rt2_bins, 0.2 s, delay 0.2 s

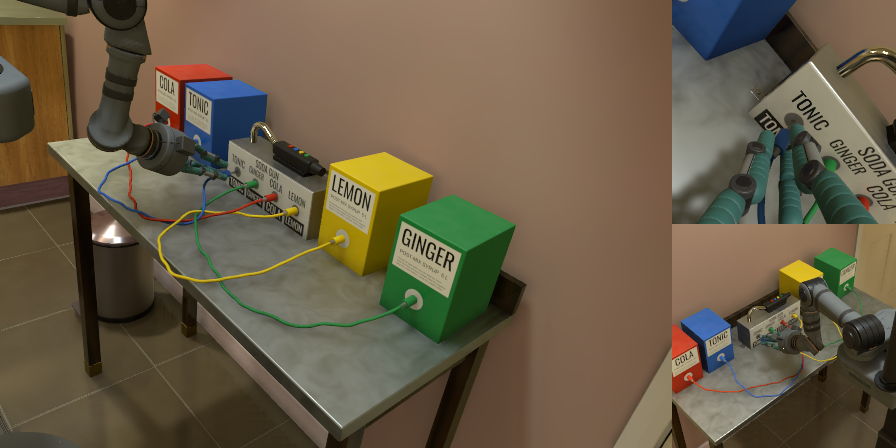R 586 105 68, 88 6 -47, 47 3 88, 19. Camera -81 -893 605, 65 59 -47, 72 -68 15

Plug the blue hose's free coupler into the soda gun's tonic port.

0 132 128 128 128 128 128 236
